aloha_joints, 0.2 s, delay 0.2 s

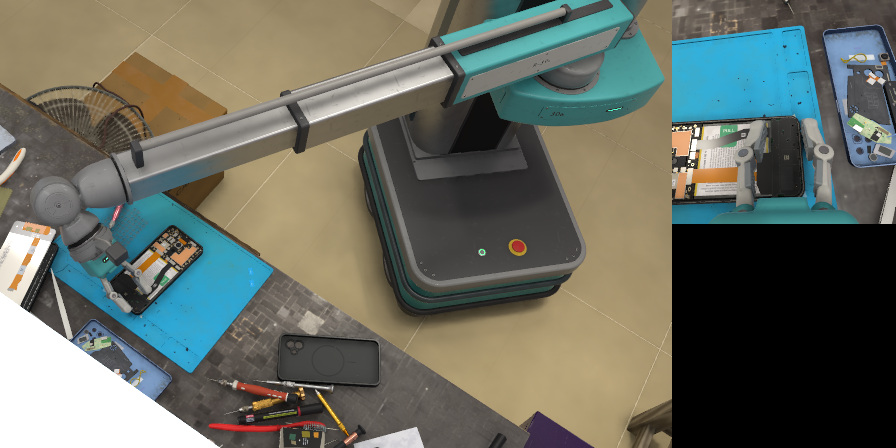R joints 75 278 267 47 -108 73, 436 -894 30, 58 49 -65, 64 -77 0, 31. Torso joints 417. Camera 982 -867 1227, -45 23 -86, 21 97 15
[1.302, 0.278, 0.267, 0.819, -1.892, 1.280, 0.45, 0.417]

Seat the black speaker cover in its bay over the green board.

[1.320, 0.282, 0.271, 0.836, -1.914, 1.275, 0.00, 0.417]
